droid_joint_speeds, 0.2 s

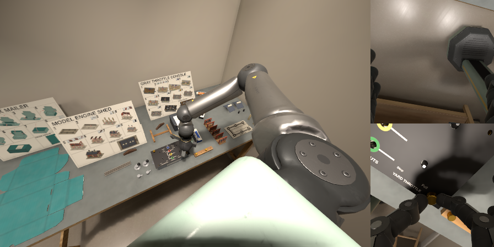R joints 89 48 -122 115 -61 -14 -151, 416 -257 58, 0 -2 -100, 56 -83 2, 9, tips 0 -14 145, 23 77 145, 0 12 146, -23 78 145. L joints 12 145 -25 128 -48 37 -146, 317 484 384, 0 0 -100, 0 -100 0, 126, tips 0 76 145, 23 -74 147, 0 -74 147, -23 -74 147. Torso joints 867. Base. Head -34 49. Camera 118 -43 741, 54 -37 -75, -57 -82 0

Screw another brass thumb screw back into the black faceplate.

[-0.15, 0.06, 0.21, -0.01, -0.11, -0.05, 1.46, 1.00, 0.000, 0.000, 0.000, 0.000, 0.000, 0.000, 0.000, 0.000, 0.000, 0.000, 0.000, 0.000, 0.00, 0.00, -0.01, 0.00, 0.00, 0.00, 0.00, 0.00, 0.000, 0.000, 0.000, 0.000, 0.000, 0.000, 0.000, 0.000, 0.000, 0.000, 0.000, 0.000, 0.000, 0.000, 0.000, 0.00, 0.00, 0.00]
